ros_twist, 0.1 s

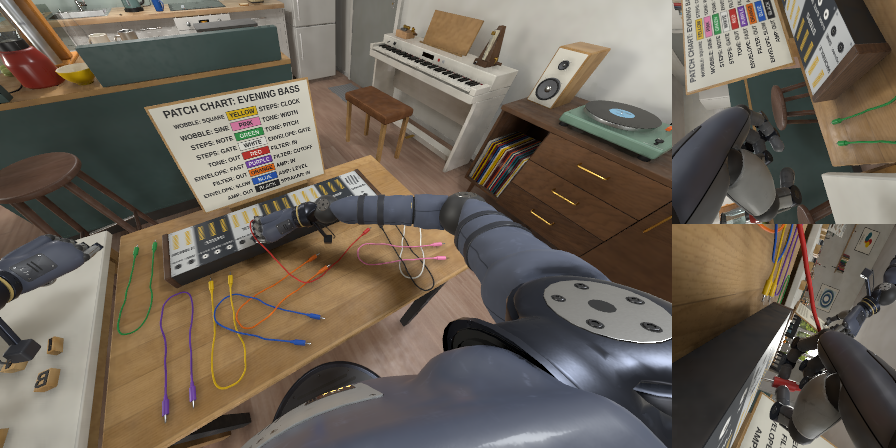R 583 26 88, 78 50 -38, -54 84 0, 0, tips 18 36 106, 22 56 108, 6 45 62, -10 43 55, -22 42 51. L 559 404 176, 66 38 -64, -50 87 0, 10, tips 18 -29 106, 18 -65 107, 6 -43 74, -10 -40 66, -22 -39 60. Base. Camera 120 -28 603, 58 -24 -78, -38 -93 0

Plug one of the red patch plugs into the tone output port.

right_twist: {linear: {x: 0.000, y: 0.000, z: 0.000}, angular: {x: 0.00, y: 0.00, z: 0.00}}
right_gripper: {position: 0.000}
right_thumb: {thumb_x: 0.000, thumb_y: 0.000, thumb_z: 0.000}
right_index: {index_x: 0.000, index_y: 0.000, index_z: 0.000}
right_middle: {middle_x: 0.000, middle_y: 0.000, middle_z: 0.000}
right_ring: {ring_x: 0.000, ring_y: 0.000, ring_z: 0.000}
right_little: {little_x: 0.000, little_y: 0.000, little_z: 0.000}
left_twist: {linear: {x: 0.000, y: 0.000, z: 0.000}, angular: {x: 0.00, y: 0.00, z: 0.00}}
left_gripper: {position: 0.011}
left_thumb: {thumb_x: 0.000, thumb_y: 0.000, thumb_z: 0.000}
left_index: {index_x: 0.000, index_y: 0.000, index_z: 0.000}
left_middle: {middle_x: 0.000, middle_y: 0.000, middle_z: 0.000}
left_ring: {ring_x: 0.000, ring_y: 0.000, ring_z: 0.000}
left_little: {little_x: 0.000, little_y: 0.000, little_z: 0.000}
cmd_vel: {linear: {x: 0.000, y: 0.000}, angular: {z: 0.00}}
